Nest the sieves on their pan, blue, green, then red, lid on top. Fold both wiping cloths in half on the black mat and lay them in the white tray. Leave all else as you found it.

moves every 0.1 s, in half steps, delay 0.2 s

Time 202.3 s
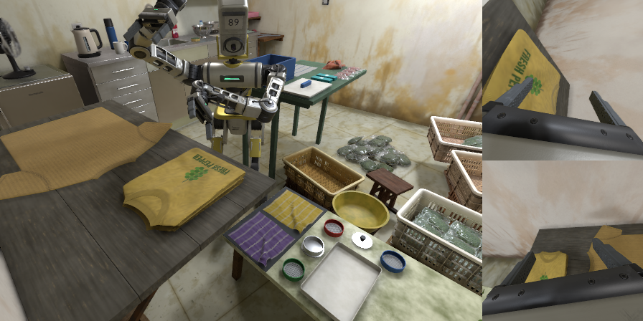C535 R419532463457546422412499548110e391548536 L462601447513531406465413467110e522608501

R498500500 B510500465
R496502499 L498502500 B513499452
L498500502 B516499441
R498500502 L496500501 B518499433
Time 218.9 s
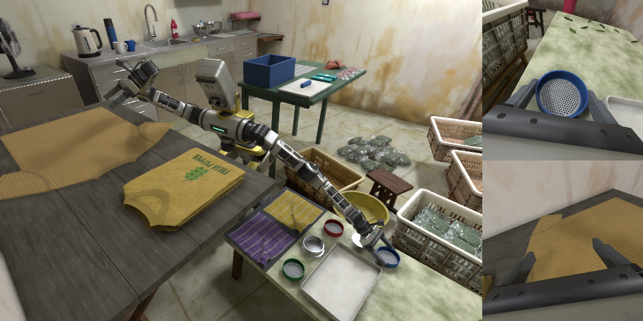C535 R360594495425546453446499584110e371610571 L656747416559550437427500432091e578689497

L445468512500510498500e519516585
L430476516500514498500e507522583
L412482514498518500500
L401490516498520500500
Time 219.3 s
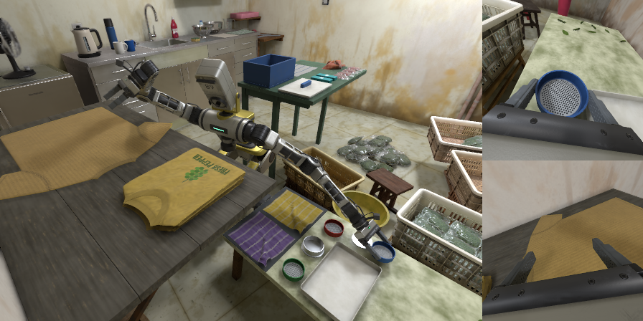C535 R360594495425546453446499584110e371610571 L648739418556550434424501435091e583690512

L397494518500520500500
L395494517500520502500e483522560
L393494517500522502500e480524555
L393494517500522500500e483516550
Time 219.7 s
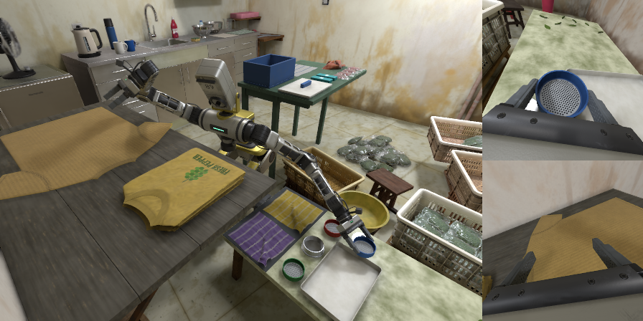C535 R360594495425546453446499584110e371610571 L627736422547550427416501446091e583694529

L393496517500522500500
L393496517500520502500
L393496519500520502500
L395496517500520500500
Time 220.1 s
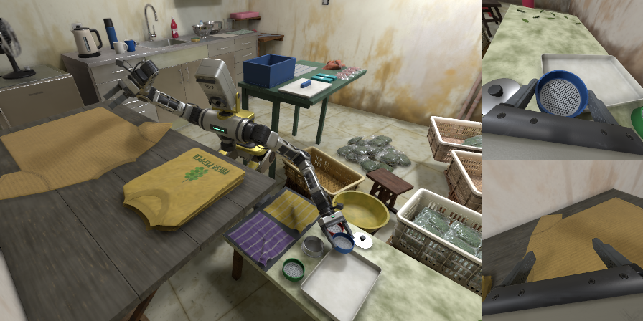C535 R360594495425546453446499584110e371610571 L605734426535549421409501460091e579698540

L403498517500520500500e483510527
L418504513500516500500
L445518510500512502500
L473522505
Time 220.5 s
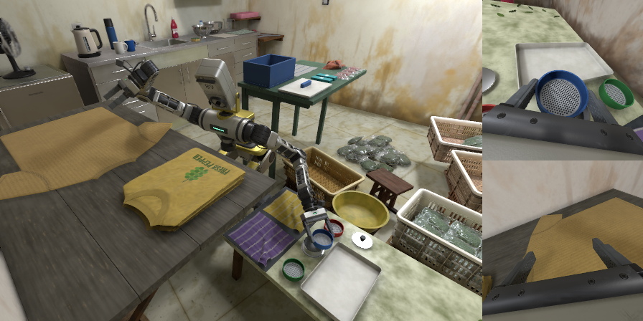C535 R360594495425546453446499584110e371610571 L583733431524549416404501473091e575700548

L489512502
hold
hold
L500506500
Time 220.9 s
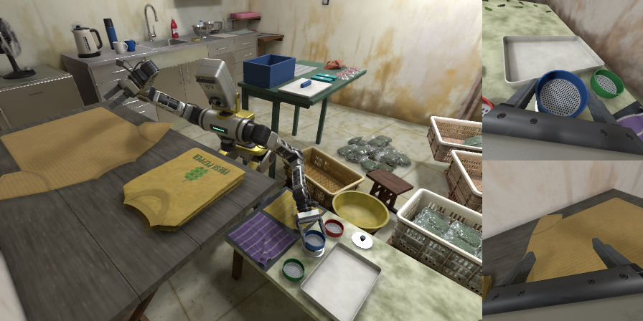C535 R360594495425546453446499584110e371610571 L578736431521549416403500476091e573702549

L500512500
L500514500
L502512500
L502512500
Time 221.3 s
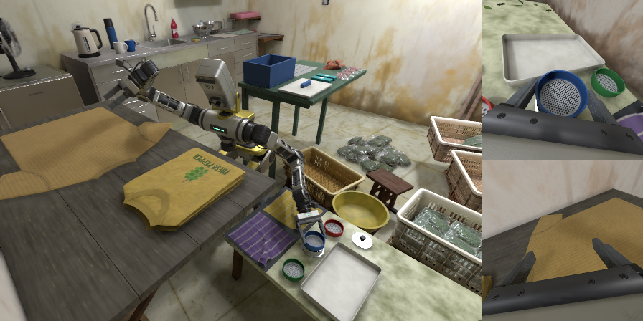C535 R360594495425546453446499584110e371610571 L577738431521549416403500476091e572702549

L500510500
L500506500
hold
hold
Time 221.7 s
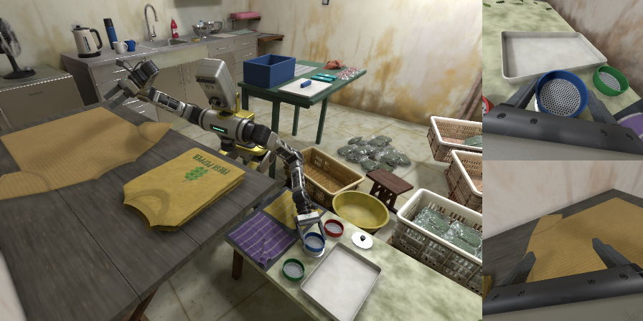C535 R360594495425546453446499584110e371610571 L578740431521549416403500476091e571703549

L500502500500500500519
hold
hold
hold
L500488500
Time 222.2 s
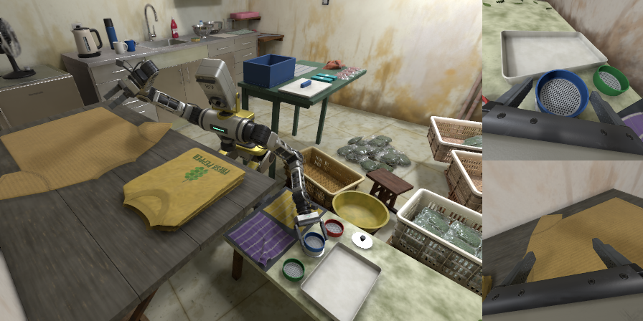C535 R360594495425546453446499584110e371610571 L578741432521549416403500476110e571703549

L500464500
L494446491504498501500
L480444476511496504500e530484459
L461462458523492508500e527496420
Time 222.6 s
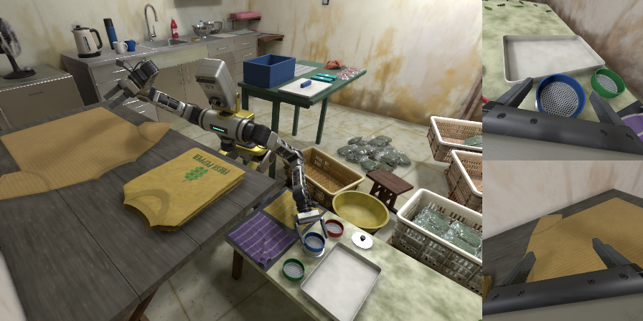C535 R360594495425546453446499584110e371610571 L578737432521549416403500476110e573702549

L444492441532488512500
L432512430538486515500
L432518428540484515500e490494346
L433518431538484513500e475486349
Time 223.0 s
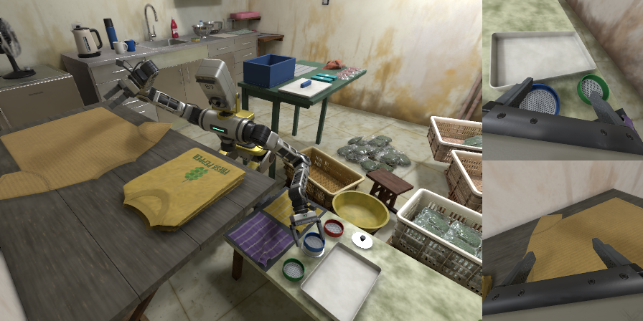C535 R360594495425546453446499584110e371610571 L568730421522566428405498469110e578700533

L433522435538486513500e470468356
L445524445532486512500e471460381
L464528463523490510500
L479530482513494506500
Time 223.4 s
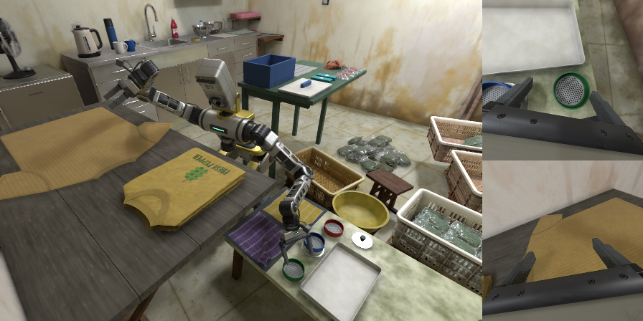C535 R360594495425546453446499584110e371610571 L553735406522585453409500458110e574696500

L489524494506498503500
L496512497
hold
L500502500
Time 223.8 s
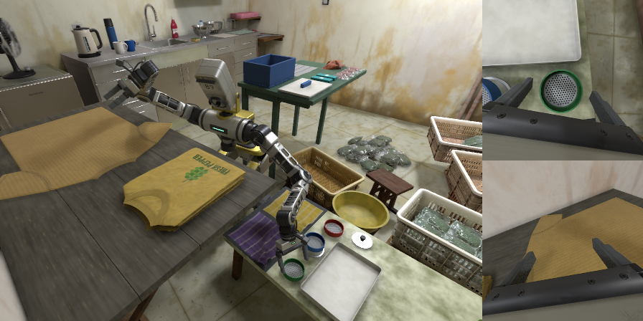C535 R360594495425546453446499584110e371610571 L550740403521590462411501454110e569694489

hold
hold
L500516500
L500534500
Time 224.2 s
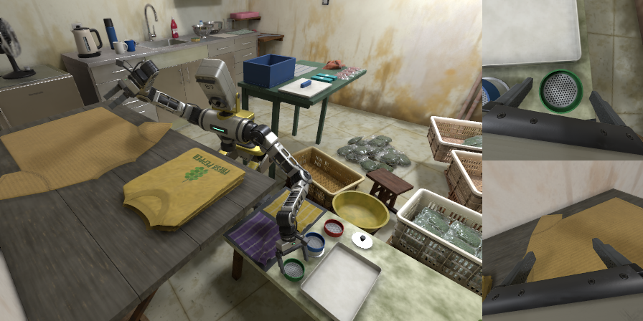C535 R360594495425546453446499584110e371610571 L550740403520590461411500454110e569694489

L500542500
L498536500
L498522500
hold
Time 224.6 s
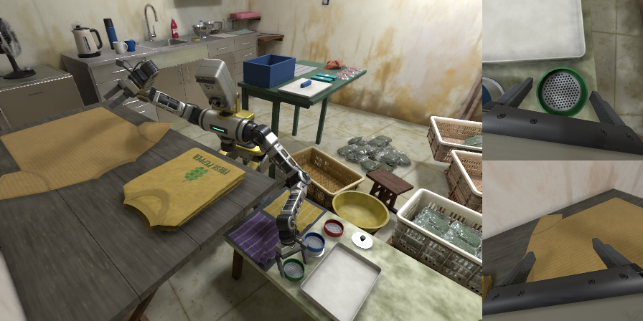C535 R360594495425546453446499584110e371610571 L550747402520590461411500454110e568696490

hold
L500498500500500500476
hold
L500500500
hold
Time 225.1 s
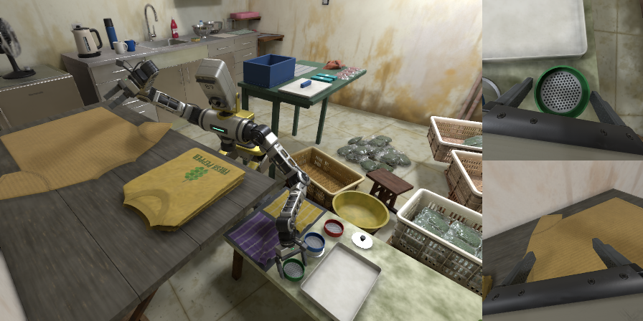C535 R360594495425546453446499584110e371610571 L550749402520590461411500454110e567697490

hold
hold
L500474500
L502444502
L511418508
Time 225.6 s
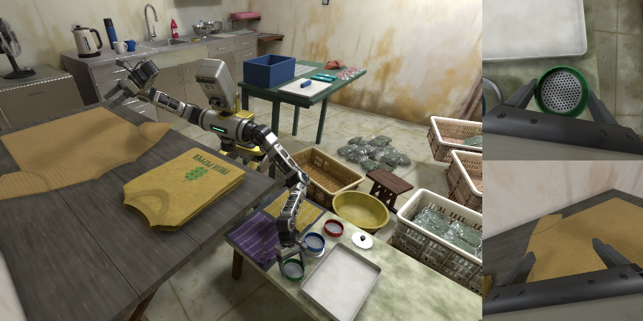C535 R360594495425546453446499584110e371610571 L550749403520590462411500454091e567697490

L520412522e531470510
L542432546502498500500e540482538
L563462567502496500500e543498567
L573486577500494500500
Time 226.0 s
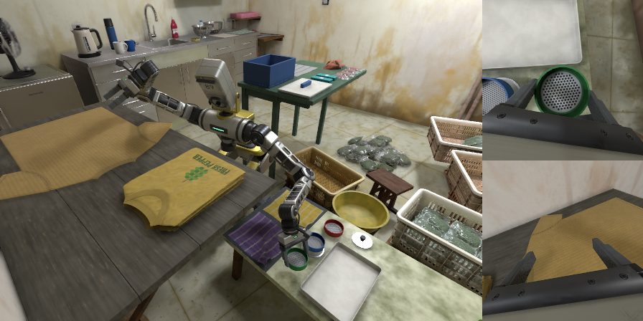C535 R360594495425546453446499584110e371610571 L553731406520590461411500454091e572691491

L577496579500494500500
L577502577500494498500
L570506572500494498500
L551518552
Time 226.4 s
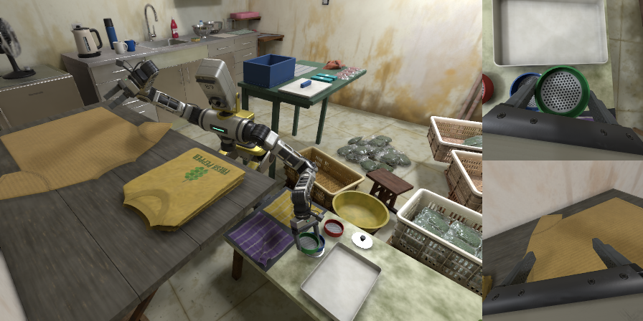C535 R360594495425546453446499584110e371610571 L568728422521590462413499451091e580693508

L531526530
L514518513
L503506505
hold
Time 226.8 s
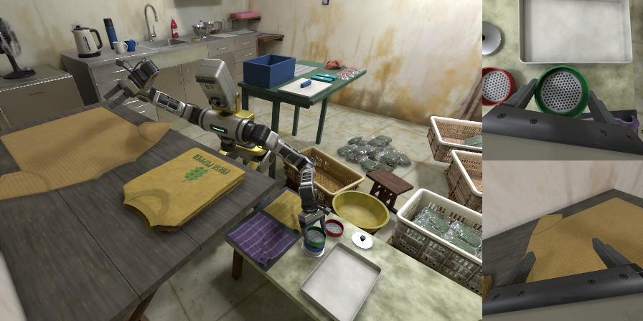C535 R360594495425546453446499584110e371610571 L578731432522590462414500449091e581696521

hold
L500506500
L500512500
L500514500
L500512500
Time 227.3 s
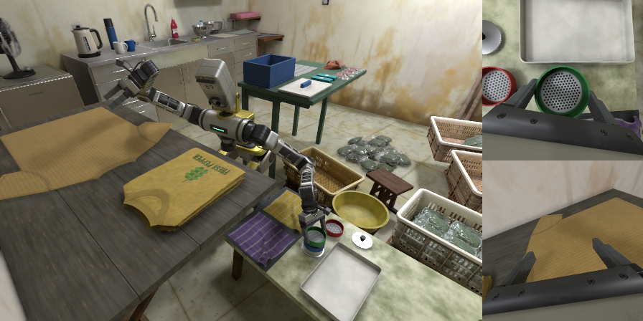C535 R360594495425546453446499584110e371610571 L578732432522590462414500449091e581696522

L500512500
L500510500
L500506500
hold
